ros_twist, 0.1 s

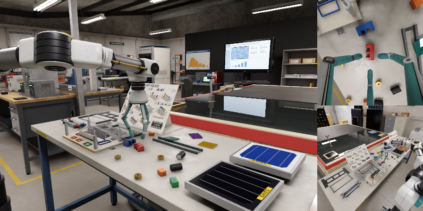R 579 -424 74, 0 0 -100, 77 -63 0, 49, tips 0 -31 200, 27 15 199, -27 16 200. Base. Camera 94 -1220 374, 59 79 -18, 80 -60 -2

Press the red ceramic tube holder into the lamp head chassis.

twist: {linear: {x: 0.000, y: 0.000, z: 0.000}, angular: {x: 0.00, y: 0.00, z: 0.00}}
gripper: {position: 0.050}
thumb: {thumb_x: 0.000, thumb_y: 0.000, thumb_z: 0.000}
index: {index_x: 0.000, index_y: 0.000, index_z: 0.000}
middle: {middle_x: 0.000, middle_y: 0.000, middle_z: 0.000}
cmd_vel: {linear: {x: 0.000, y: 0.000}, angular: {z: 0.00}}
